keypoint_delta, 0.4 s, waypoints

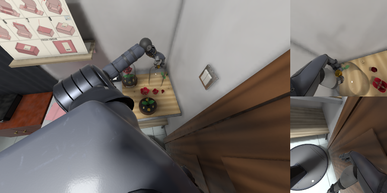R 183 730 -128, -34 90 -27, 60 43 68, 96, tips 15 -12 123, 21 106 124, 4 106 125, -13 107 122, -28 104 102. L 100 523 556, -1 100 0, -88 -1 -48, 14, tips 15 -32 124, 24 -59 125, 6 -62 125, -10 -42 56, -22 -42 51. Base. Head 51 60. Camera 1538, 0 87 50, 100 0 0

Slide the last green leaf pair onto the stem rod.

R500500500 L500509500511499506488499493t501484495i498507498m500508497r500500501l501500500 B500500500 E499500
